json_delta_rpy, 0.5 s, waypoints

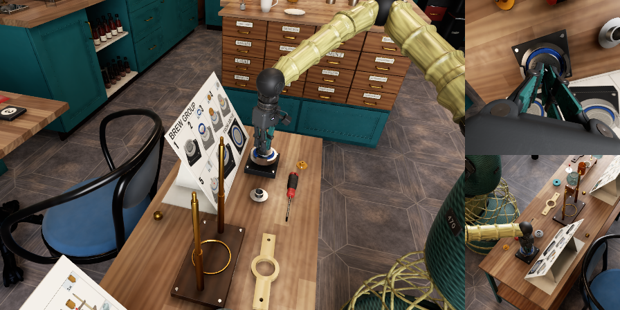R 638 -356 91, 1 0 -100, 61 79 0, 9. Camera 613 496 718, 12 -77 -63, -98 -17 3

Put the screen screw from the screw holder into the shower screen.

{"arm": {"position": {"x": 0.8, "y": 0.3, "z": -3.9}, "grip": 0.00}}
